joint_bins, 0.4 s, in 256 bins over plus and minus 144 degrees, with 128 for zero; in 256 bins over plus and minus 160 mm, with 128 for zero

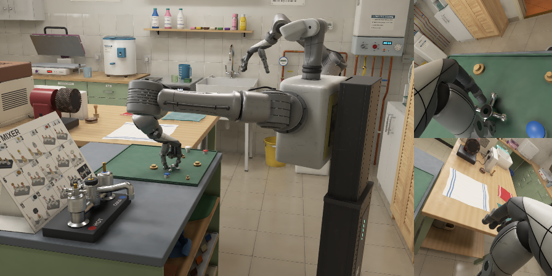R joints 27 97 16 111 -84 93 -150, 446 -401 1237, 0 0 -100, 100 0 0, 104, tips 9 -10 133, 25 112 135, 7 113 135, -11 113 131. L joints 84 56 -90 105 127 -49 -64, 562 114 894, -1 -1 -100, 35 94 -1, 19, tips 15 -26 134, 17 -75 135, 7 -47 80, -11 -43 71. Torso joints 697. Base. Camera -352 1361 1464, 49 -82 -28, -86 -52 2

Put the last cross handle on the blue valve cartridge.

128 128 128 128 128 128 128 255 128 128 128 128 128 128 128 128 128 128 128 128 128 128 127 128 128 129 127 42 128 126 128 127 129 128 128 128 128 128 128 128 128 128 128 128
